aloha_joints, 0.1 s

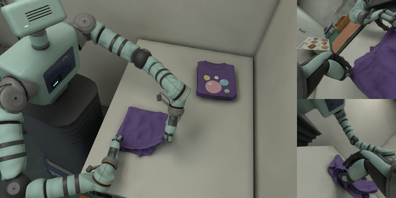R joints 42 53 -45 93 -60 70 71, 427 -99 33, -11 64 -76, -13 75 65, 23, tips 13 23 104, 18 58 105, 4 58 105. L joints 78 20 -37 55 102 -89 -13, 619 -7 100, 1 0 -100, -24 97 0, 0, tips 14 -35 103, 18 -49 105, 4 -47 104. Torso joints 223. Base. Camera 774 -514 1018, -27 55 -79, 90 44 0
[1.362, 0.346, -0.637, 0.960, 1.784, -1.557, -0.219, 0.00, 0.014, -0.035, 0.103, 0.018, -0.049, 0.105, 0.004, -0.047, 0.104, 0.734, 0.923, -0.787, 1.625, -1.041, 1.220, 1.241, 0.28, 0.013, 0.023, 0.104, 0.018, 0.058, 0.105, 0.004, 0.058, 0.105, 0.223, 0.000, 0.000, 0.000]

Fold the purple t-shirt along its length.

[1.362, 0.346, -0.637, 0.961, 1.785, -1.557, -0.219, 0.00, 0.014, -0.045, 0.099, 0.018, -0.039, 0.102, 0.004, -0.045, 0.103, 0.734, 0.918, -0.788, 1.624, -1.041, 1.217, 1.242, 0.27, 0.013, 0.022, 0.105, 0.018, 0.057, 0.106, 0.004, 0.057, 0.105, 0.223, 0.000, 0.000, 0.000]
